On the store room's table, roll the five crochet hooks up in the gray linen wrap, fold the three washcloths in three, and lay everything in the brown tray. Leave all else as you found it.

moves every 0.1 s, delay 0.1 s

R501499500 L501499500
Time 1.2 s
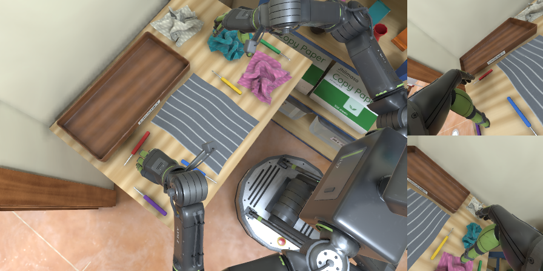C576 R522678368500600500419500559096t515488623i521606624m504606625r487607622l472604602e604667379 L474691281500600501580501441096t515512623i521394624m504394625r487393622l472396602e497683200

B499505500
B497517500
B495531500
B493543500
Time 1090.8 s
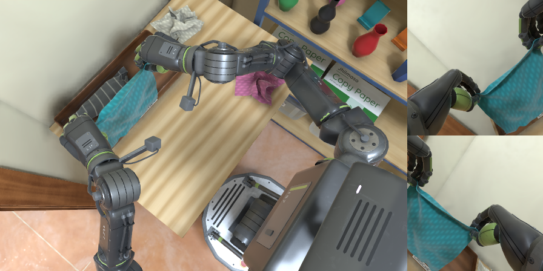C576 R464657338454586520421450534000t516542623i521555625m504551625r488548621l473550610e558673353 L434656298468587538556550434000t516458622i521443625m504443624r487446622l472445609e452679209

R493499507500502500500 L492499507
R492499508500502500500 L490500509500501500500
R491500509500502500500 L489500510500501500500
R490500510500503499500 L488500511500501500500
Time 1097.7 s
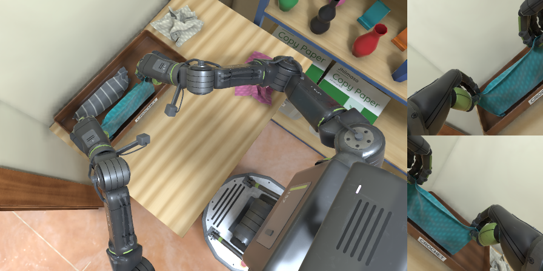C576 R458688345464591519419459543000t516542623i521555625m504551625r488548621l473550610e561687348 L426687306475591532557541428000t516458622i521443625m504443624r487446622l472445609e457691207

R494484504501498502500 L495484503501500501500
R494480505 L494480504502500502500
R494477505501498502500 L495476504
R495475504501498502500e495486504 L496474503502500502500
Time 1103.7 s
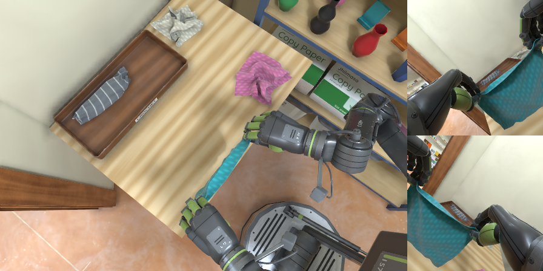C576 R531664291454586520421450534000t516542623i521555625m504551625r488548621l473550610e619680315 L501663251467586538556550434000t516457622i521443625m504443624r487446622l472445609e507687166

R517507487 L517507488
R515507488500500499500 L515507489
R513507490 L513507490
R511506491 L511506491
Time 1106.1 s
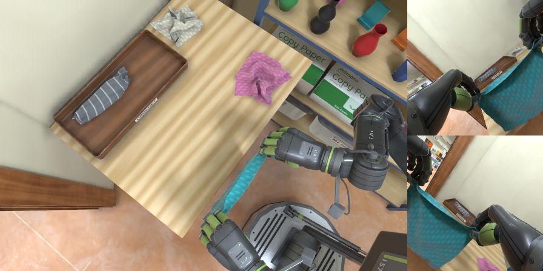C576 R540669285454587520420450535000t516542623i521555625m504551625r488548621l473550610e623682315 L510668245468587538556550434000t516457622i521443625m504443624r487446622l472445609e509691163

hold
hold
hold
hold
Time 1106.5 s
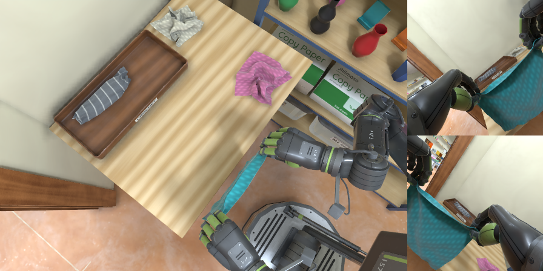C576 R540669285454587520420450535000t516542623i521555625m504551625r488548621l473550610e623682315 L510668245468587538556550434000t516457622i521443625m504443624r487446622l472445609e509691163

hold
hold
hold
R500503499 L501502499e499499496
R500506499500500499500 L501506499499500499500
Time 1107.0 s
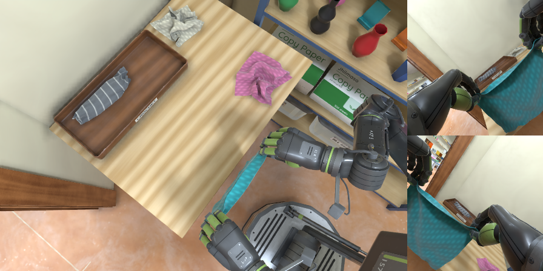C576 R540669285454587520420450535000t516542623i521555625m504551625r488548621l473550610e623682315 L510668245468587538556550434000t516457622i521443625m504443624r487446622l472445609e509691163

R500509499 L500509499
R500510500499500499500 L500510500499500499500
R501511500499500498500 L500511500498500499500
R500511500499500498500 L500512500498500498500
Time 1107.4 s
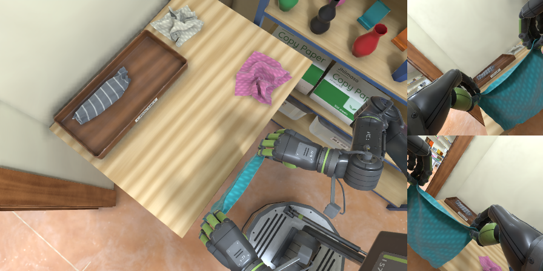C576 R540673285456588519420452535000t516542623i521555625m504551625r488548621l473550610e624684315 L509672245469588537557548433000t516457622i521443625m504443624r487446622l472445609e509692161

R500513500499500498500 L500513500498500498500
R499514500499500497500 L500514500498500498500
R499514500499500497500 L499514500498500499500
R499516500499500497500 L499515500498500498500
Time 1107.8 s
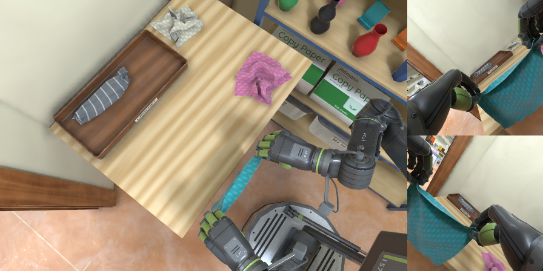C576 R539680285460590517417456536000t516542623i521555625m504551625r488548621l473550610e626687314 L509680245472590533558544432000t516457622i521443625m504443624r487446622l472445609e511695159

R499517501499500497500 L499516501498500498500
R499517501499500497500 L499517501497500498500
R498517501498500497500 L498518501497500498500
R498518501498500497500 L498518502497500497500
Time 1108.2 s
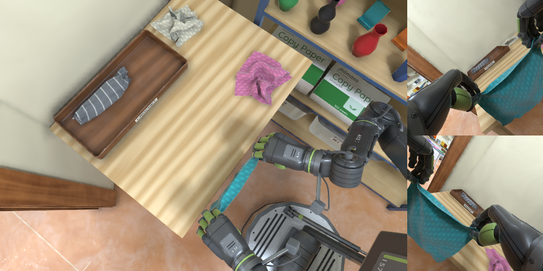C576 R539687286464592516416460536000t516542623i521555625m504551625r488548621l473550610e628689313 L508686246474592530560540430000t516457622i521443625m504443624r487446622l472445609e512698157

R497519502498500496500 L498519502497500497500
R497519502499500496500e503502499 L497519502497500497500
R496520502498500496500 L496520502497500497500
R496520503498500496500 L496520503496500497500
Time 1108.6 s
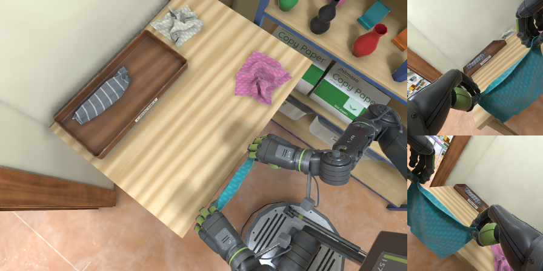C576 R537697287470594513413467538000t516542623i521555625m504551625r488548621l473550610e630692312 L507696247479594525562533428000t516457622i521443625m504443624r487446622l472445609e515701155

R495520504498500495500 L495520504496500497500
R493519505498500495500 L494520505496500497500
R491519507498500495500 L491519506496500496500
R489517508498500495500 L489517508496500496500
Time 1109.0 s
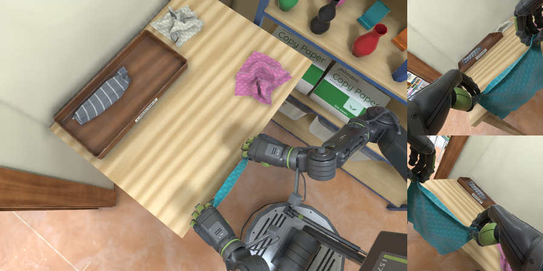C576 R534706289477597510411475539000t516542623i521555625m504551625r488548621l473550610e629694311 L504705249484597519563525426000t516457622i521443625m504443624r487446622l472445609e516702155

R487515509498500495500 L487514510496500497500
R485512510498500496500 L485512511496500497500
R483510512498500496500 L484511512497500497500
R483508513499500497500 L483509512498500498500
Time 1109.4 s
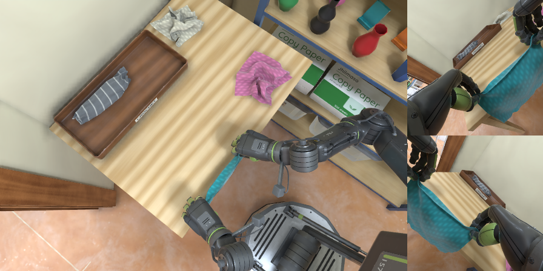C576 R528713294484599506410483539000t516542623i521555625m504551625r488548621l473550610e625694309 L498712254489599513564517425000t516457622i521443625m504443624r487446622l472445609e516702160

R482506513499500498500 L482507512498500498500
R482505513499500498500 L482505513498500498500
R482504514499500498500 L482503514498500499500e495491514
R482503514499500498500 L482503514498500499500
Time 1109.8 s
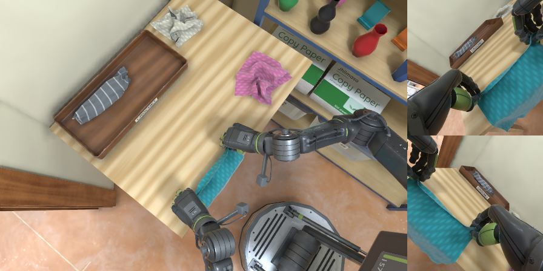C576 R521715299488599505409487539000t516542623i521555625m504551625r488548621l473550610e620693309 L491714259492599510564513424000t516457622i521443625m504443624r487446622l472445609e515700164

R482502513 L481502513
R482501513500501499500 L481502513499500499500
R482501513500501498500 L482501513
R482501513 L482500513
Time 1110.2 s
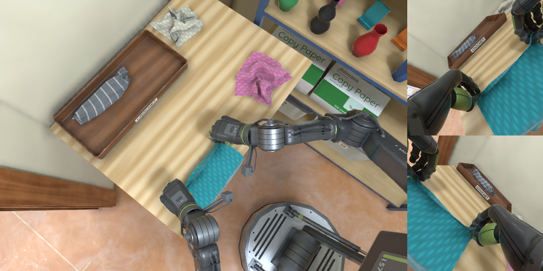C576 R513717305490599504409490540000t516542623i521555625m504551625r488548621l473550610e614691307 L482716265494600508564510424000t516457622i521443625m504443624r487446622l472445609e513696170

R483500513500500500500 L483501512500500500500
R483500513500500500500 L483500512
R483499513 L483499512499500500500
R484499512500500500500 L483499512
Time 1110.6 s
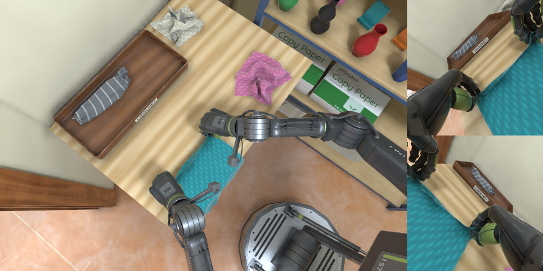C576 R505718311492600503409491540000t516542623i521555625m504551625r488548621l473550610e607688305 L475717271494600507564509424000t516457622i521443625m504443624r487446622l472445609e513693177

R485498512e485490496 L485499512
R485499511e485489496 L485499511
R486498511 L485498510
R486499510 L486498510
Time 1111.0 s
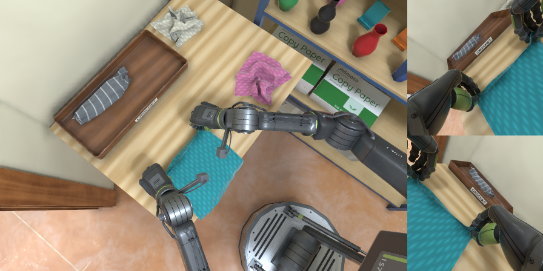C576 R498718316492600503409492540000t516542623i521555625m504551625r488548621l473550610e600684303 L468717276495600506564508424000t516457622i521443625m504443624r487446622l472445609e512688184

R487498510 L487498509
R487499509 L487498509
R488498509 L487499509501499500500
R489499508 L489498508
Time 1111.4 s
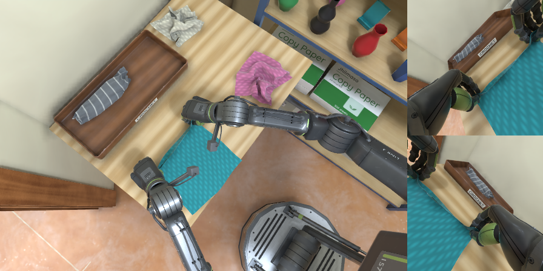C576 R492718321492600503409492540000t516542623i521555625m504551625r488548621l473550610e594681300 L461717281495600506564508424000t516457622i521443625m504443624r487446622l472445609e513684190

R489498507 L490498507
R490499507 L490498507
R491498507 L491498507
R493498506500500500500 L492499506
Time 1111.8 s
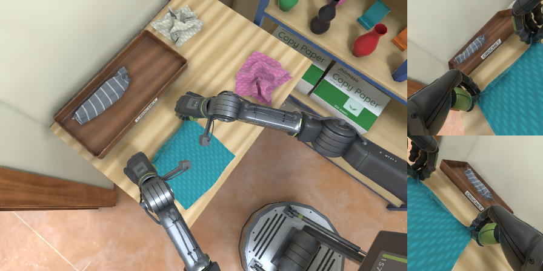C576 R486718325492600503409492540000t516542623i521555625m504551625r488548621l473550610e586675296 L456717285495600507565508424000t516457622i521443625m504443624r487446622l472445609e515676198

R494498505 L493499505
R495499504 L495498503
R497499501 L498498501
hold
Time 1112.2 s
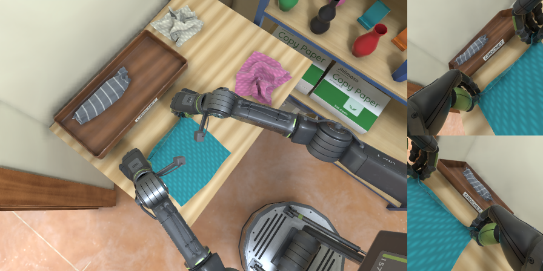C576 R483718327492600503409492540000t516542623i521555625m504551625r488548621l473550610e582672293 L453717287495600507565508424000t516457622i521443625m504443624r487446622l472445609e516672203

R502498499
hold
hold
hold
R503498498
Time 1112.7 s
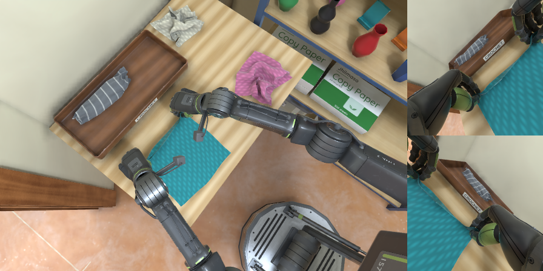C576 R483718327492600503409492540000t516542623i521555625m504551625r488548621l473550610e582671292 L453717287495600507565509424000t516457622i521443625m504443624r487446622l472445609e516671203

L502498497
hold
hold
hold
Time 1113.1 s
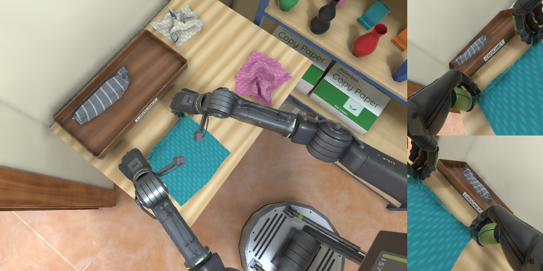C576 R483718327492600503409492540000t516542623i521555625m504551625r488548621l473550610e582672293 L453717287494600507565509424000t516457622i521443625m504443624r487446622l472445609e516672203

R504492498500500501500 L504493497
R506486496501500502500 L506487496501500501500
R507482495502500503500 L507483494502500502500
R508480494501500503500 L507481493503500502500
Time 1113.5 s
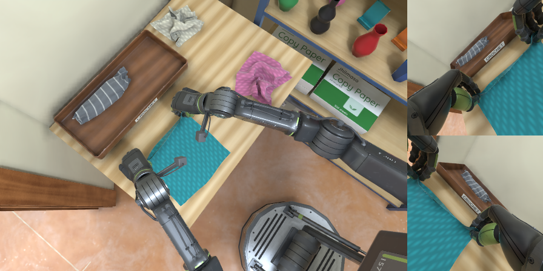C576 R484714326490599504409490540000t516542623i521555625m504551625r488548621l473550610e585673295 L454714286494600508565510425000t516457622i521443625m504443624r487446622l472445609e515673201

R509476494501500503500 L508478493503501502500
R510475494502500504500 L509475493503501503500
R511473493502500505500 L510474493503500503500e493502485
R511472492502500505500 L510473492504500503500
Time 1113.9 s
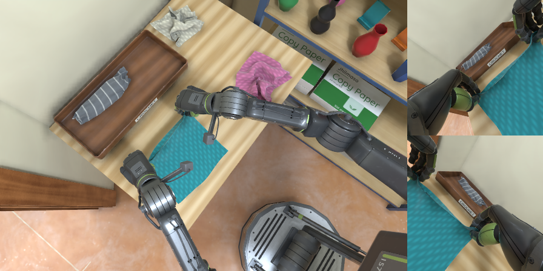C576 R488703323484598507410482540000t516542623i521555625m504551625r488548621l473550610e593676302 L458703283489599513564517425000t516457622i521443625m504443624r487446622l472445609e511678191

R512470491502500505500e513497512 L511471492504500504500
R513469491502499506500 L512470491505500504500
R514468491503499506500 L513470491505500504500
R514468490503500507500 L513470490505500504500
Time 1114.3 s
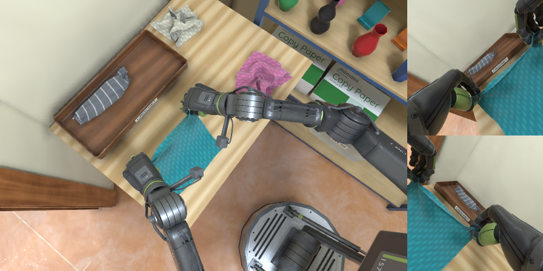C576 R492692320476597510411474539000t516542623i521555625m504551625r488548621l473550610e598675306 L462692280484597519563525426000t516457622i521443625m504443624r487446622l472445609e509679186

R514469489503500507500 L513469489505500504500
R515469489503500507500 L513470489506500505500
R515469490503500506500 L513471490506500505500
R514470490502500506500 L513472490505500504500
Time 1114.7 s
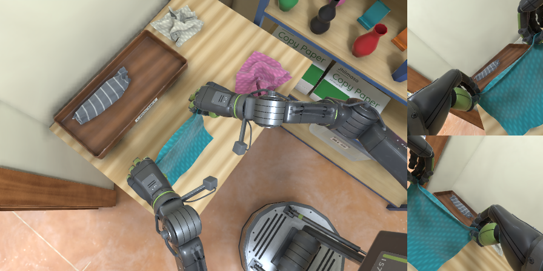C576 R498677316465593515415462537000t516542623i521555625m504551625r488548621l473550610e604675310 L467678276476593528560537429000t516457622i521443625m504443624r487446622l472445609e507680180

R512471490502500505500 L513472490504500503500
R512472491502500504500 L513473490504500504500
R511473492502500504500 L512475491504500503500
R511474492502500504500 L511477492503500503500
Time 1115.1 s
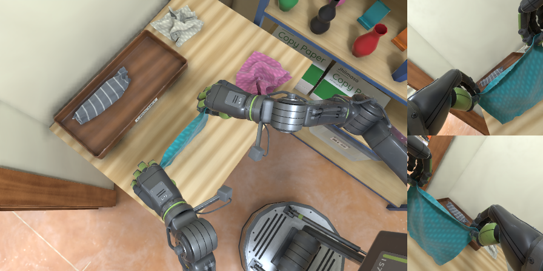C576 R503667313460590518418456536000t516542623i521555625m504551625r488548621l473550610e606674312 L472668273472590533559544432000t516457622i521443625m504443624r487446622l472445609e506680178

R510477492501500503500 L510478492503501503500
R509480494501500502500 L509481493
R507482495501499502500 L508484494502500501500
R506485496501500502500e502493503 L507487495502500501500
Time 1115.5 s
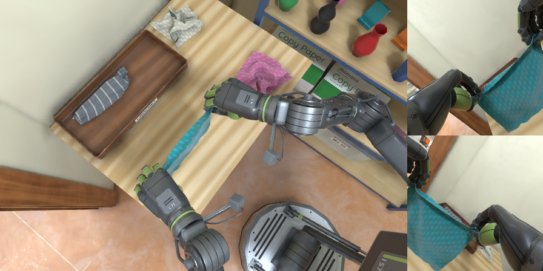C576 R506657310455587519420451535000t516542623i521555625m504551625r488548621l473550610e607670313 L476659270469587537557549433000t516457622i521443625m504443624r487446622l472445609e505678176

R504491497 L505492496501500501500e498496497
hold
hold
hold
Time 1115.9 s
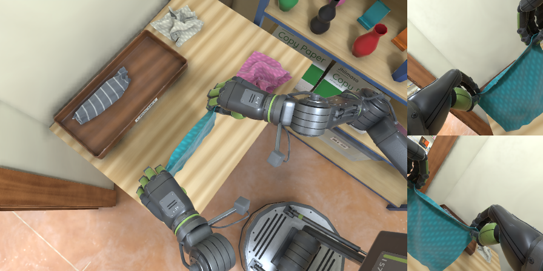C576 R507655309455587520421450535000t516542623i521555625m504551625r488548621l473550610e607669314 L477657269468587538556550434000t516457622i521443625m504443624r487446622l472445609e504676175

hold
hold
R500499499 L500499500
hold
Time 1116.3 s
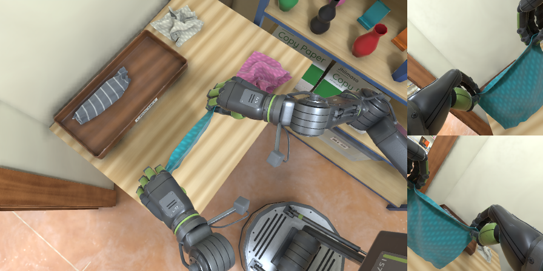C576 R507655309455587520421450535000t516542623i521555625m504551625r488548621l473550610e607669314 L477657269468587538556550434000t516457622i521443625m504443624r487446622l472445609e504677175

hold
hold
hold
hold
